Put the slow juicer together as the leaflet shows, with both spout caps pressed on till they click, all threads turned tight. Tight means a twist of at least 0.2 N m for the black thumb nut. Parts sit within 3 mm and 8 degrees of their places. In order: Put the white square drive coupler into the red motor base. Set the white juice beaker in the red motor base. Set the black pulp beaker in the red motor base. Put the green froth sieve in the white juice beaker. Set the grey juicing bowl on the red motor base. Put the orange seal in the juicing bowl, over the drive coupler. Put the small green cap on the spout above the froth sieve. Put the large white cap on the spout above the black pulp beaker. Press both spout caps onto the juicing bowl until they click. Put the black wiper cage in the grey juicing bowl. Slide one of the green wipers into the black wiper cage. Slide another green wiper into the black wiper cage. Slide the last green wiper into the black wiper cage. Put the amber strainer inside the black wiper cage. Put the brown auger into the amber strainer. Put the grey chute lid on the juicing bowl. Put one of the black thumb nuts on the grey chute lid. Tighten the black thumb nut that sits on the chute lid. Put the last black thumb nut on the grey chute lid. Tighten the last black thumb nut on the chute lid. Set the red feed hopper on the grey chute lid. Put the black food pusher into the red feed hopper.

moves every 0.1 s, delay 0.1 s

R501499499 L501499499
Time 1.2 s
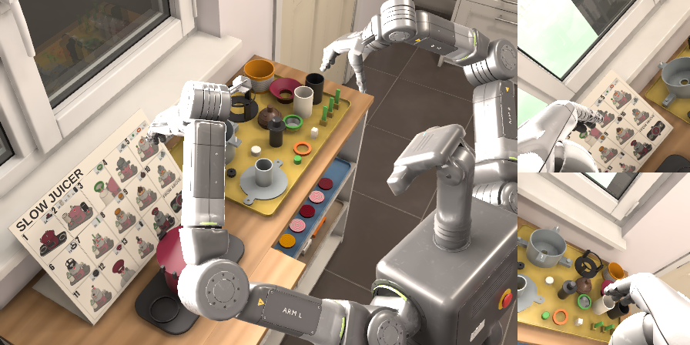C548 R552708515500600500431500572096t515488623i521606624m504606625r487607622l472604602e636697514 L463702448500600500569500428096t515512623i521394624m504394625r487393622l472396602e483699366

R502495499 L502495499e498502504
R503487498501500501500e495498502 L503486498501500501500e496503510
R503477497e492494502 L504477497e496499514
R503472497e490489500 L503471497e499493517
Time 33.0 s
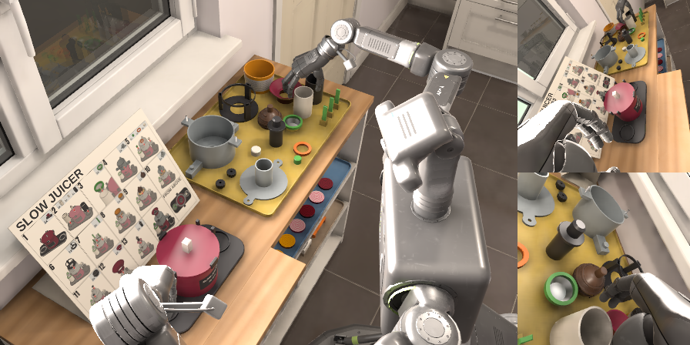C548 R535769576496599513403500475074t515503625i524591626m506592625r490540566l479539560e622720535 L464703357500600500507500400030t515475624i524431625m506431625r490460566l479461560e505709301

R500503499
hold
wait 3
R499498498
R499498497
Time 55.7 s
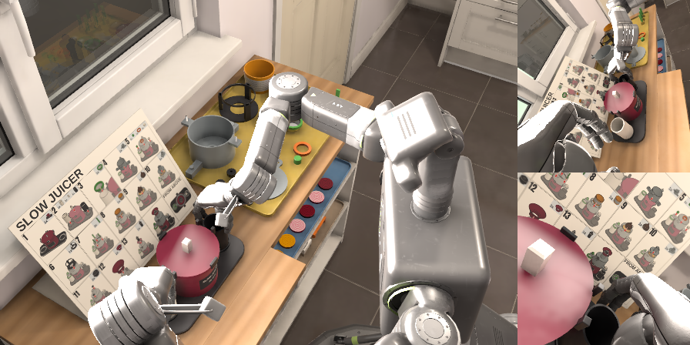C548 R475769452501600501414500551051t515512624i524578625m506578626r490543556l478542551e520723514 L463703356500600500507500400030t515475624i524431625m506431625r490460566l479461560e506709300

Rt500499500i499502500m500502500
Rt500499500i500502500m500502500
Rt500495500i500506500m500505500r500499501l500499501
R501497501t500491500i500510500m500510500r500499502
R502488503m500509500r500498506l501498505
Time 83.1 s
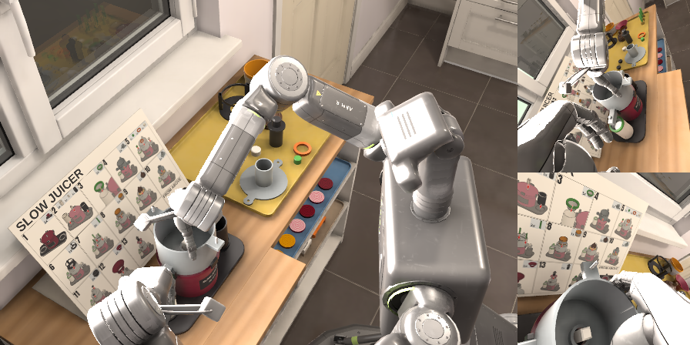C548 R462744428499600500465500594096t517476617i522619617m505617620r488613618l472608600e512678470 L463703356500600500507500400030t515475624i524431625m506431625r490460566l479461560e506708300

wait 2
R502499501t497508503i499489504m501492502r501495502
Rt500499500i500500501m500500501r500499500
Rt497499499i500501499m500501499r500501499l500501499
Rt499498499i500501499m500501499r500501499l500502498
Rt503498498i500500499m500501498r500502499l500503498
Rt499498498i500501498m500502498r500502498l500503498
Rt499493494i499507493m500504494r500511491l500509492
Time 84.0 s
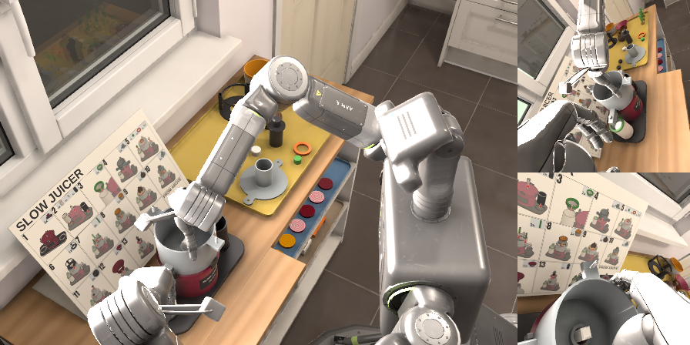C548 R462744428499600500466500594096t518473615i522621615m504620619r487615617l472610598e512678470 L463703356500600500507500400030t515475624i524431625m506431625r490460566l479461560e506708300

Rt496494493i499508493m500508492r500510492l499509491
Rt498497496i499504497m500506495r500508494
R501498501i500499501m500503498
R501492501t500501501l499503496
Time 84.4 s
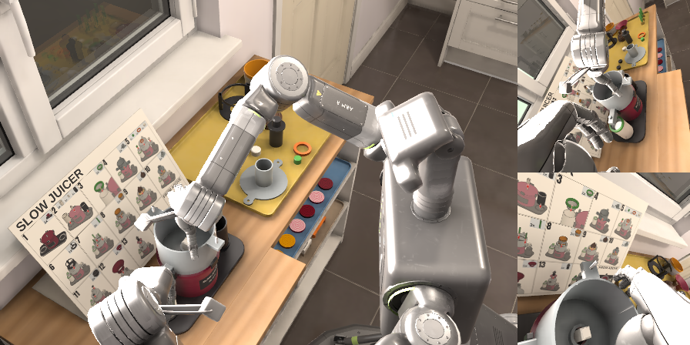C548 R462744428499600500465500594096t515466608i521628608m504627611r487626609l471618591e512678470 L463703356500600500507500400030t515475624i524431625m506431625r490460566l479461560e506708300

R501486501
R501481501e506490498
R501481501
R502487501l499503496
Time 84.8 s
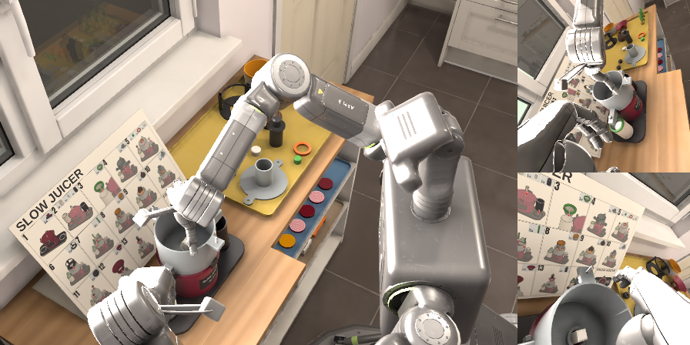C548 R462739428499600500465500594096t515467610i521626610m504627611r487627608l471618591e513676470 L463703356500600500507500400030t515475624i524431625m506431625r490460566l479461560e505709300

hold
R501499501
hold
hold
